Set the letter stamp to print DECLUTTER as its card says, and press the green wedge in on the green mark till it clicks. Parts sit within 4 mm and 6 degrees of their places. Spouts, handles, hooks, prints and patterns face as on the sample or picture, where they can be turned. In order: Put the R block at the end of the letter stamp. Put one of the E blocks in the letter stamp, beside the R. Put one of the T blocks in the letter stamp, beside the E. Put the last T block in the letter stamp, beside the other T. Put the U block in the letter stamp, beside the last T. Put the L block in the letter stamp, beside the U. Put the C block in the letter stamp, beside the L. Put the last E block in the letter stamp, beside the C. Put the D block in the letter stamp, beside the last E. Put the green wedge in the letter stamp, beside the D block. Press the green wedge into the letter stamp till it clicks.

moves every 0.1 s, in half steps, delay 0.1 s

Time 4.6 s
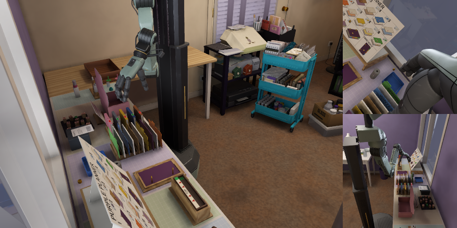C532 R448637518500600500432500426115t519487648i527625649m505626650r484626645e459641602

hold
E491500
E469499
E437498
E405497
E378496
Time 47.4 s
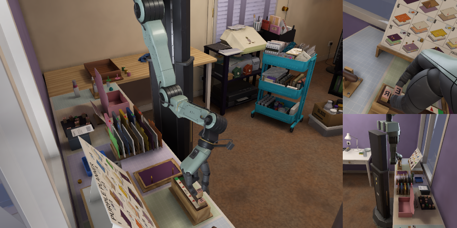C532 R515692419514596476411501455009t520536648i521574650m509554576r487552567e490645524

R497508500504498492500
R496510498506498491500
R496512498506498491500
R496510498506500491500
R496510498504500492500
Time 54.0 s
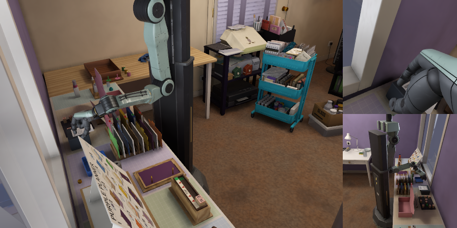C532 R369690516465593490418474551018t520531648i520582650m508552589r487548579e479653569

R428500597489524508500
R429502599486526505500
R430504600482530503500
R430506603480532500500
R429510604480532497500
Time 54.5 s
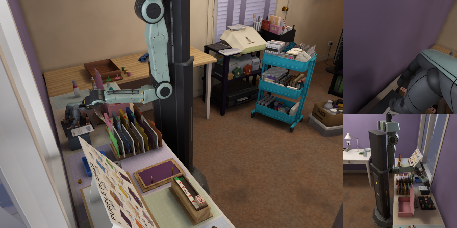C532 R349691543458590487433479571018t520531648i520582650m508552589r487548579e476653563

R426516604484530492500
R425524602489528488500
R426530601495524486500
R429534602500520483500
R437532596501516482500
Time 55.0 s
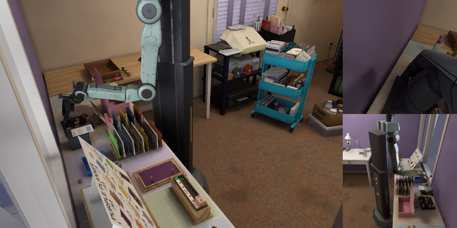C532 R329696571462591485452495588018t520531648i520582650m508552589r487548579e455653559

R449528581502512483500
R463524563503508488500
R477524540503506490500
R489524518
R496524505
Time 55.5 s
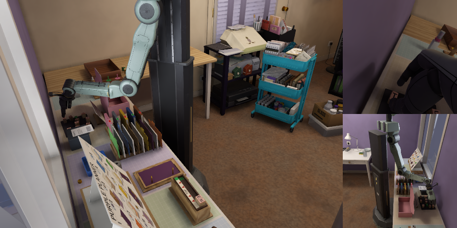C532 R317705592475596489461501592018t520531648i520582650m508552589r487548579e433647563

R498518501
R500508500
hold
hold
hold
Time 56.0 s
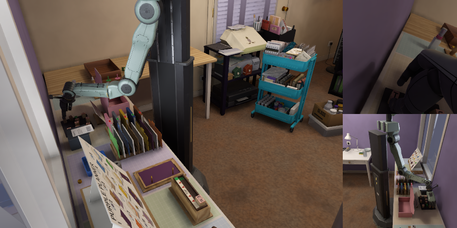C532 R317709592475596489461500592018t520531648i520582650m508552589r487548579e433647563

R500506497
R500514497
R500518497
R500518497
R500514500
R500510500
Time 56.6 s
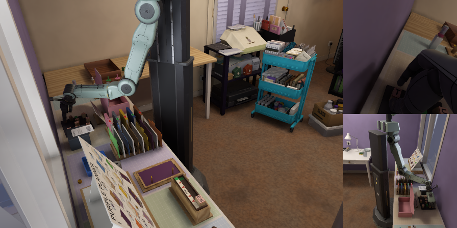C532 R317712592475596489461500592018t520531648i520582650m508552589r487548579e432647563

R500506500
hold
hold
Ri500498500
Rt500504500i500495500
Rt500507500i501492500
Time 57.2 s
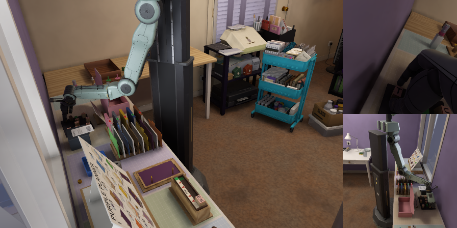C532 R317714592475596489461500592017t520531648i520581650m508552589r487548579e432647563

Rt500509500i501495500
Rt500503500i501495500
Rt500500499i500496499
Rt501506498i501490497m500500498r500500498
Rt501513496i502485495m500500496r500500496
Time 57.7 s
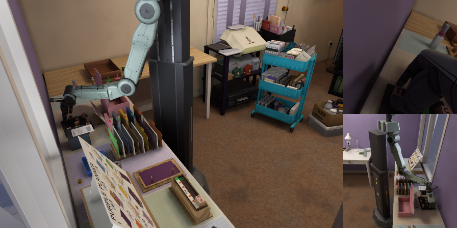C532 R317714592475596489461500592010t519535648i521575650m508552589r487548579e432647563

Rt501516496i502486495
Rt502516496i502486496m500500496r500500496
Rm500500496r500500497
Rm500500496r500500497
Rm500500496r500501497
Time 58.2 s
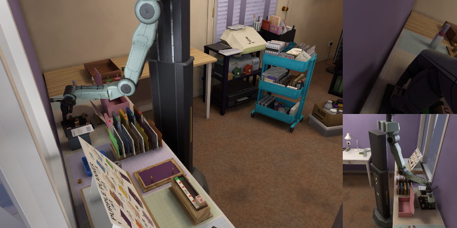C532 R317714592475596489461500592008t519537648i521574650m508553583r487548573e432647563

R500498500
R500490500m500500496r500501497
R501478502
R500460500m500501497r500501498
R503446498
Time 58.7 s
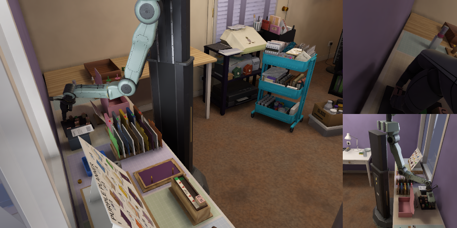C532 R317710592475596489461500592008t520537648i521574650m508553577r487550569e433647563

R509446486500498503500r500502498
R519458473501494504500
R538466451500490507500
R552466430498486511500
R567466416500484510500
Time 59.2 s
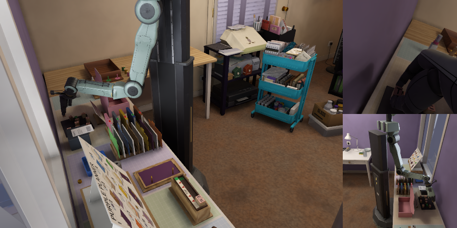C532 R325696581470594488455497589008t520537648i521574650m508554576r487552567e445651561

R576466408502482509500
R576468405502484503500
R576472405503486498500
R576478402506488491500
R577484399507486490500
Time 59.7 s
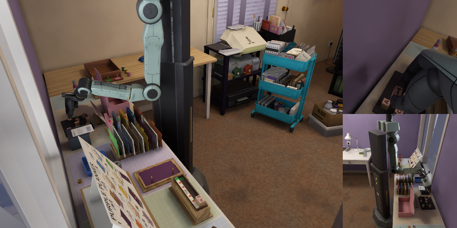C532 R346688556470595488444493582008t520537648i521574650m508554576r487552567e466654559

R577488399508482491500
R581494401510480493500
R582498406509476496500
R582498410506472498500
R584498412503472498500
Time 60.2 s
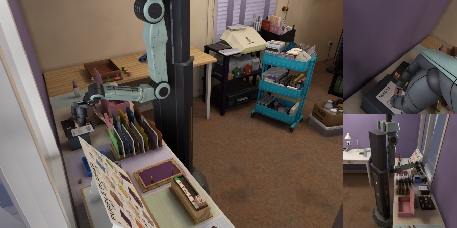C532 R366686532475597492430488571008t520537648i521574650m508554576r487552567e474654563

R587500409499472496500
R587500409496474491500
R588498411493478488500
R589498412496480488500
R590498414499478488500
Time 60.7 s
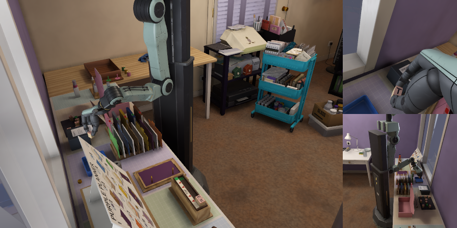C532 R390685507483597486416493553008t520537648i521574650m508554576r487552567e477653570

R587498419506478491500
R584498426509478496500
R582498430512476499500
R582498433512474503500
R582498433514472505500
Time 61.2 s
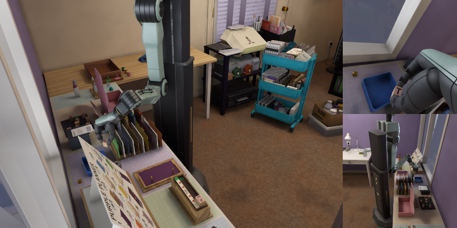C532 R414684487488599491406491534008t520537648i521574650m508554576r487552567e471653567

R586498432515468506500
R591496431516464511500
R598498431517462512500
R606500427515460514500
R608500428511460512500
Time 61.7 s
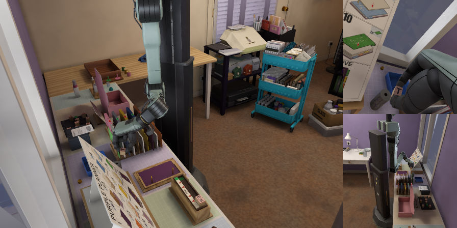C532 R438683469478598501402478501008t520537648i521574650m508554576r487552567e469654557

R611502431506464508500
R610504434502470503500
R610506434496478498500
R608506433491482492500
R605508433488484487500
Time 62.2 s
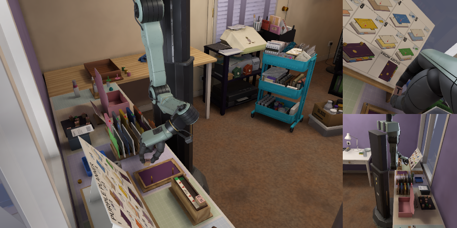C532 R468683451472596496407472474008t520537648i521574650m508554576r487552567e476652544

R605510433486486481500
R605512433486484475500
R602512433487482472500
R599512435488482471500
R588510444488484471500
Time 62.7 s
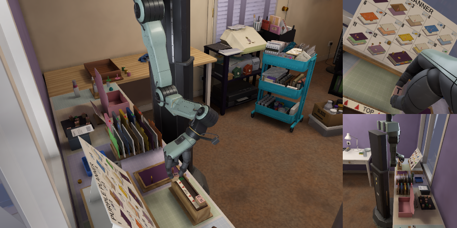C532 R497686432493598482408486463008t520537648i521574650m508554576r487552567e484649533

R575510453488486474500
R554510469493490480500
R536512481495492486500
R519516488
R506520495
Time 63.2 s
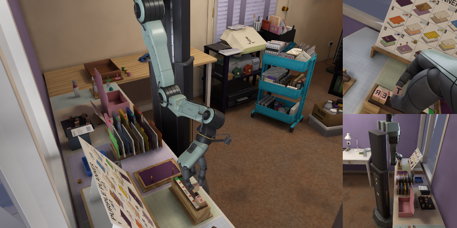C532 R513690423512596475411499455008t520537648i521574650m508554576r487552567e488647528

R502514499
R498506501
hold
hold
R500500500
R499504498502502496500
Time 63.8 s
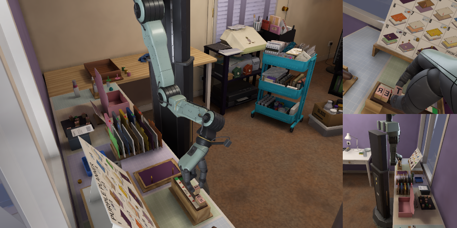C532 R513692422512596475411499454008t520537648i521574650m508554576r487552567e488647528

R498508497504504492500
R496510498506504491500
R496510498506502491500
R497510500504500489500
R497510500504500489500
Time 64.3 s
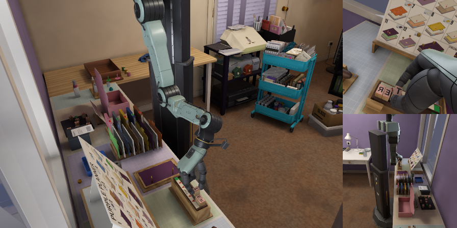C532 R513694422519596479410508457008t520537648i521574650m508554576r487552567e487647527

R496512498504500492500
R496512498504500495500
R497510500502500496500
R499506498
R498506501
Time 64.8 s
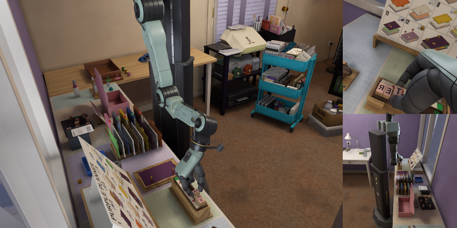C532 R513697422525595481411515457008t520537648i521574650m508554576r487552567e486647526

R497504500
R496502498
hold
R499500498500500503500
R501502502496500508500
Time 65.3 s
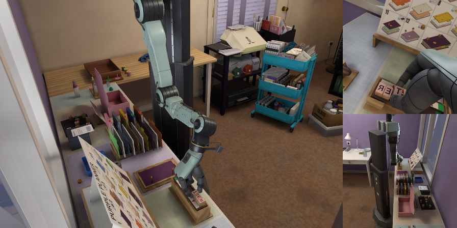C532 R512698422525595481411515457008t520537648i521574650m508554576r487552567e485647526

R504506502492500513500
R507510502492500516500
R507510502492500513500
R506508501494500509500
R504506499496500508500
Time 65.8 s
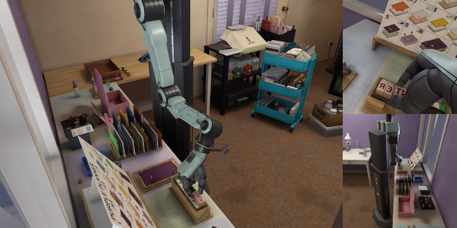C532 R513700422514596476410503456008t520536648i521574650m508554576r487552567e488647527

R503504498
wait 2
Rt503513496i502488496
Rt501505499i501495499
Rt500499500i500501500
hold
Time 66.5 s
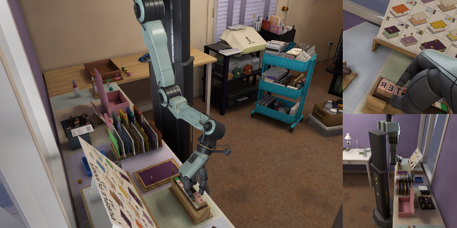C532 R513701422511596474410499456010t520535648i521575650m508554576r487552567e489646527

R500500500t500499500
R500498500i500501500
Rt500498500i500502500
R500496500t500495500i499506500m500500502r500499502
R500486500r500497507
R500476500t500498500m500498509r500497508
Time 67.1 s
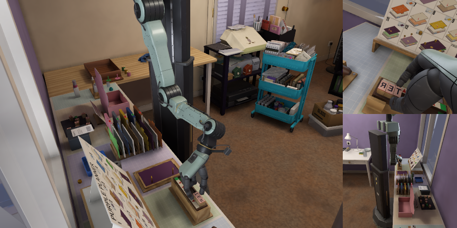C532 R513700422511596474410499456016t520531648i521580650m508554577r487551568e489646527

R496468501m500498509r500498508
R491464504501498502500m500498506r500500506
R471468515505496506500m500500503r500500504
R447472525507494512500m500500503
R423476541509490516500
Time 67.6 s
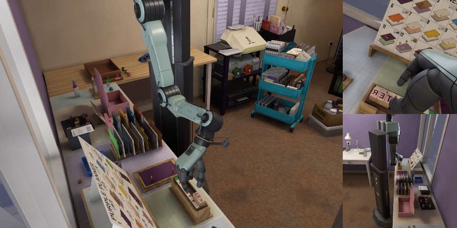C532 R509691424508597477411497454017t520530648i520582650m508551586r487549579e487647528

R409476552510488517500m500501502
R398478557513486518500
R393480558518482517500m499501501
R392484559520478513500
R392484559520474510500
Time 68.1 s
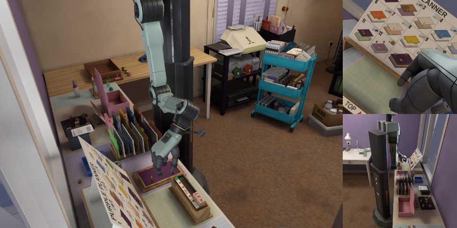C532 R482685439496599490420491441018t520530648i520582650m508552589r487548579e476652542

R391484558518474507500
R391484558514478505500
R390484561508488504500
R390484561501498504500
R391490565495516504500
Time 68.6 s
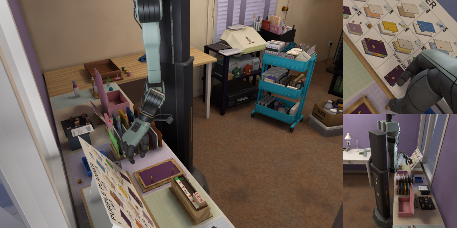C532 R451681456494600501433496426018t520530648i520582650m508552589r487548579e469654560

R394494568492532503500
R396500571494544505500
R398504575496552508500
R402506576500558510500
R406508581504560509500
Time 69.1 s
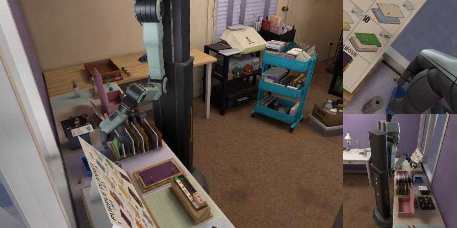C532 R422680476490600499411491455018t520530648i520582650m508552589r487548579e472653573

R410508583506562508500
R414508588506562505500
R417510596504560502500
R422514599499558498500
R428516597498550497500
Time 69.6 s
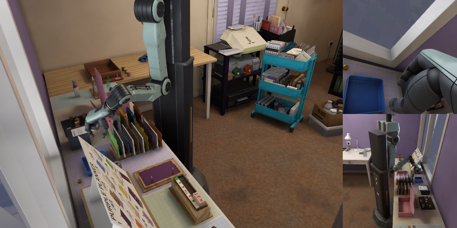C532 R398682501490599507401490509018t520530648i520582650m508552589r487548579e474653571

R432516596499544496500
R434518598506540495500
R435518602514536492500
R435518607519530488500
R437518608519526486500
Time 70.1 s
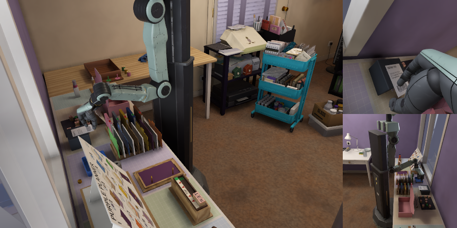C532 R380687530502599513411496545018t520530648i520582650m508552589r487548579e474654565

R442518609515526486500
R446518611510526487500
R449522611506526488500
R449526611502526493500
R449532611503524498500
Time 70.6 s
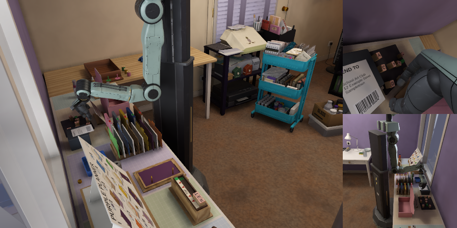C532 R366693561520596518424504565018t520530648i520582650m508552589r487548579e463654558

R449536611504520502500
R456536598505516504500
R464534582506512505500
R473532558505508506500
R485532534504504505500
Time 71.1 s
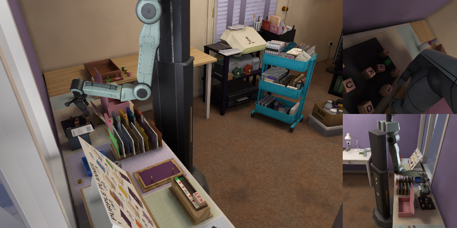C532 R355702587523596517435502576018t520530648i520582650m508552589r487548579e452652559

R492528513
R497526502
R498518501
hold
hold
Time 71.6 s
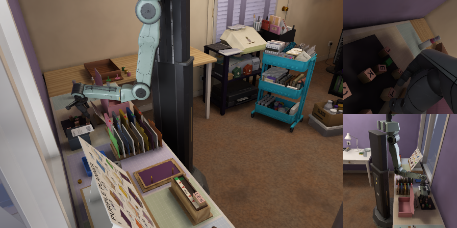C532 R354709591521596518436500577018t520530648i520582650m508552589r487548579e450652560

R500502497500502500500
R501504494
R502508496500502500500
R502514499
R502518499
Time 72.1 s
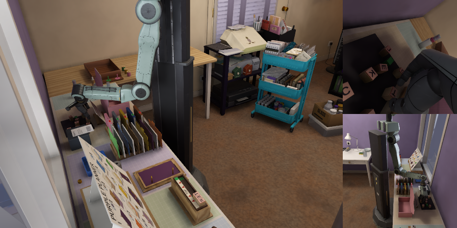C532 R354710590522596517437500578018t520530648i520582650m508552589r487548579e450652560

R499516498
R500512500
R500508500
hold
hold
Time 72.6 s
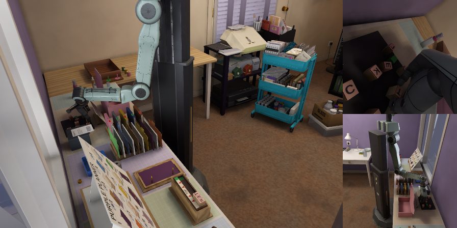C532 R354714590522596517437500578018t520530648i520582650m508552589r487548579e450652560

hold
Rt500502500i500496500
Rt500506500i501494500
Rt500509501i501494500
Rt500503501i501494500
Ri500494500
Rt500505498i500493498m500500499r500500499
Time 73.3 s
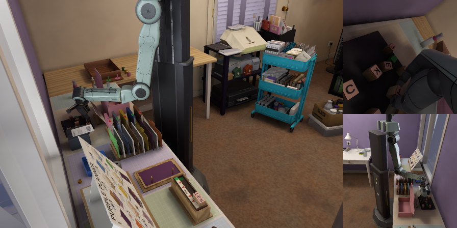C532 R354714590522596517437500578009t520536649i521577651m507552589r487548579e450652560

Rt501513496i501489496m501500496r500500497
Rt502518494i502486495r500500496
Rm500500496
Rt502517495i503484495m500500496r500500497
Rm500500496r500500497
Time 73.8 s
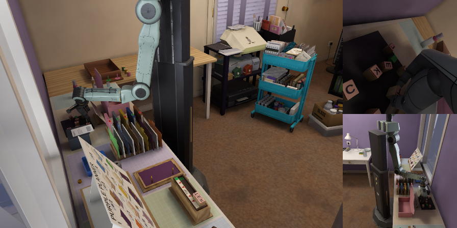C532 R354714590522596517437500578007t520537648i521575650m508552585r487548576e450652560

Rm500500496r500500497
Rm500500496r500501497
R500494500m500500496r500501497
R500484500
R500468500m500501498r500501497
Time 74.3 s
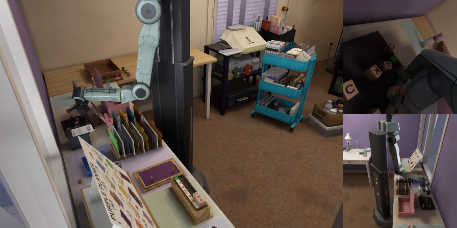C532 R354713590522596517437500578007t520537648i522575650m508553579r487549571e450652560

R500450500
R503442490500496500500
R507444472500486497500m500501499r500502499
R517448447501472492500
R528448424500458487500
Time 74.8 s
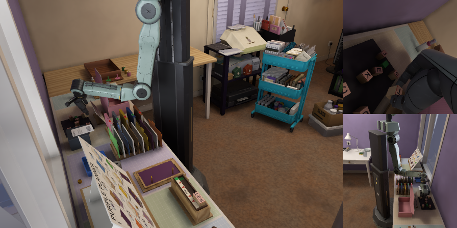C532 R355700587521596518433500574008t520537648i522575650m508554576r487551568e452652559

R537452407499448486500
R544456399496442485500
R550466397496438485500
R549476395495438484500
R549486395494438482500
